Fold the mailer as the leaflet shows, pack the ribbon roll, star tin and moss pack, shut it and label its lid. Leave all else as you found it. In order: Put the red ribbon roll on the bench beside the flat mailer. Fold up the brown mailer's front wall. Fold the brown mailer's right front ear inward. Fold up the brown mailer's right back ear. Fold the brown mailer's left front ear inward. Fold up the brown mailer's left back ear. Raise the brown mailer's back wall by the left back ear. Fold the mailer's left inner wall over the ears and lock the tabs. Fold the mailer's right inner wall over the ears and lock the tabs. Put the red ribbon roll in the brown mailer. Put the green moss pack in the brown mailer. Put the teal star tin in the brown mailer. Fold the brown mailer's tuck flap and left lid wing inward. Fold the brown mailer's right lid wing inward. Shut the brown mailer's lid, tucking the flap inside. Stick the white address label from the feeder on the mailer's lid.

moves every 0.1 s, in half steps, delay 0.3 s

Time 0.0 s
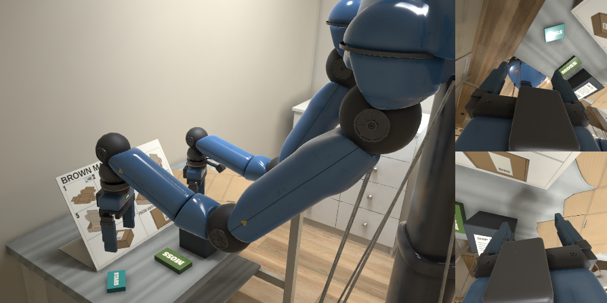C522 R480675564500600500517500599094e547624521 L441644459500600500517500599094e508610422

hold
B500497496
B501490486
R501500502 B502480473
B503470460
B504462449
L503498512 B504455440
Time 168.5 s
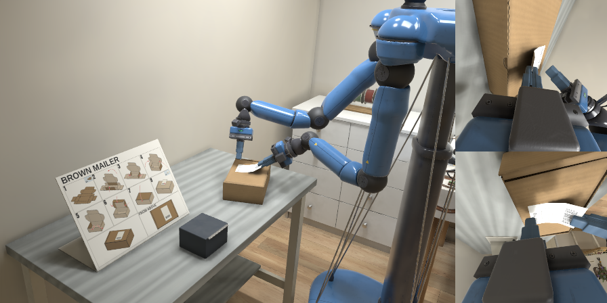C522 R518669645492591459598500480000e602626665 L540671637419556517445417511000e629646559

R501510497 L500504500
R500506500 L500504500
R500506500502500499500
R500506500
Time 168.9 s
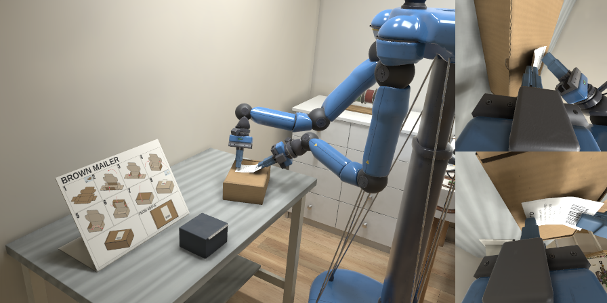C522 R518675639492592461598500480000e602627661 L540672637419556517445417511000e629646559

hold
R500506500500500500500
hold
L500500500500500500514
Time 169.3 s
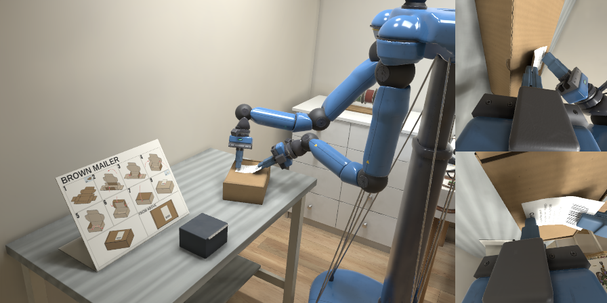C522 R518675639492592462598500480000e602626661 L540673637419556517445417511000e629646559

hold
hold
hold
hold
hold
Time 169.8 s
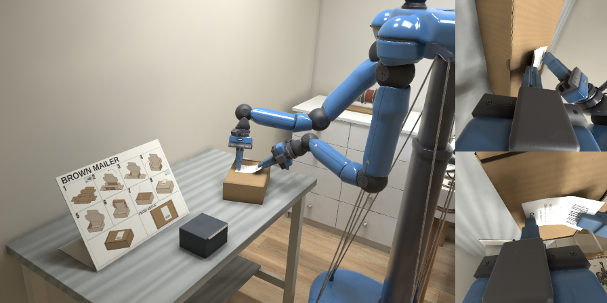C522 R518675639492592462598500480000e602626661 L540673637419556516446417512002e629646559

L500500500
L511492498
L519486492501502497500
L510486475503506491500
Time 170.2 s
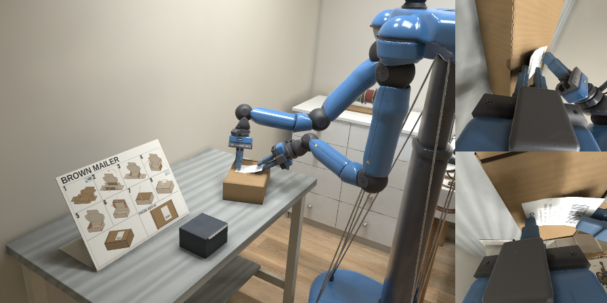C522 R518675639492592462598500480000e602626661 L540673637419556517445417511014e629646559

L493490457509512485500
L476494442514516477500
L467498431515520471500
L465496428515522471500
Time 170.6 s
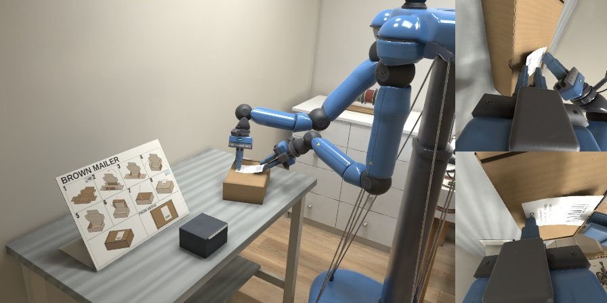C522 R518675639492592462598500480000e602626661 L542670633422559520442419512014e631646556

L466496429516522473500
L464498430517522472500
L467502435516520473500
L478516459510514482500
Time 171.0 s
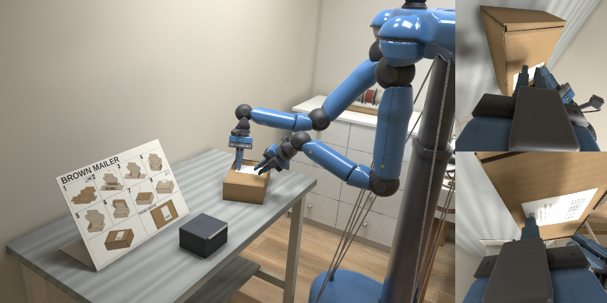C522 R518675639492592462598500480000e602627661 L536669618440570538428432513014e636646553

L491532482
L498536497
R503506501 L500530500
R515504497 L500526500
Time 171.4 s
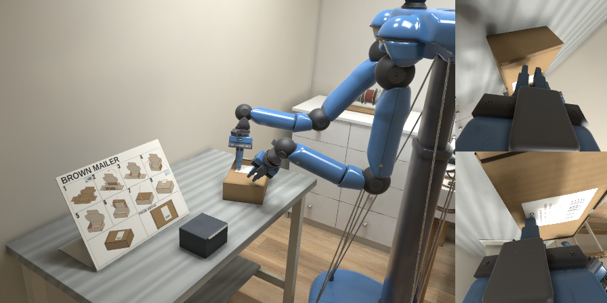C522 R518675639492592462598500480000e602627661 L530671607458574552420442517014e631646557

R530504495
R539504491
R546504487
R551504486
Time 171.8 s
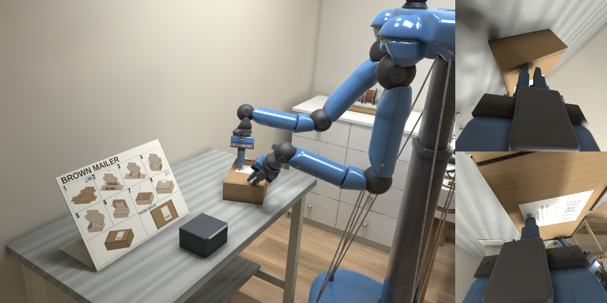C522 R521676639492592462598500480000e604627661 L530674607457573552421442516013e631646557

R549504487
R547504488
R546504489
R539504491
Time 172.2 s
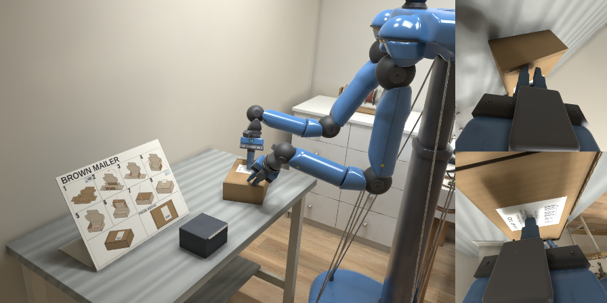C522 R531676636491592462598501480000e613634660 L530675607457573552420442516013e631646557

R531504492
R517504494
hold
hold
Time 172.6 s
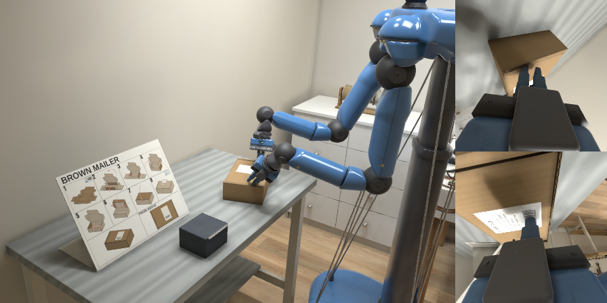C522 R541676634491592462598501480000e623639660 L530675607457573552420442516013e631646557

hold
R499482498499500498540 L499498498498500497540
R501458502500500500540 L499478498498500497540
R502438513503498505540 L499452498500500500540
R506432532504496509540 L501438497498500501540
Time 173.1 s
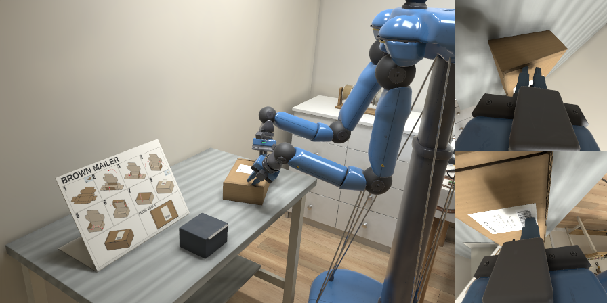C522 R542676634492592462598501480000e625640660 L530675607457573552420442516013e631646557

R513444561508492519540 L507438481497498499540
R518462586510488527540 L513446461496496501540
R518472598512486530540 L515458442493496500540
R517474596514486529540 L517470431492494498528
